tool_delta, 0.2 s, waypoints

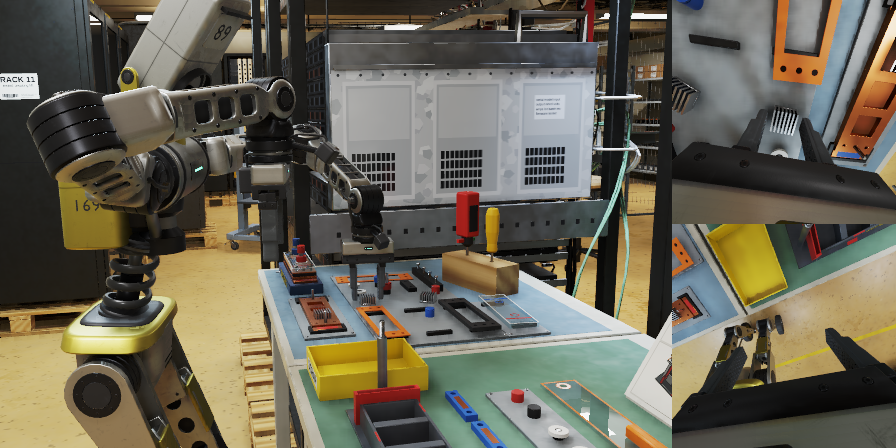R -95 194 941, 0 100 0, 2 0 -100, 110. L 61 401 1389, 0 100 0, -100 0 -9, 46. Base. Camera 424, 0 17 98, 100 2 0

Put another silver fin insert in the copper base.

R500500500 L500500501 B500500500
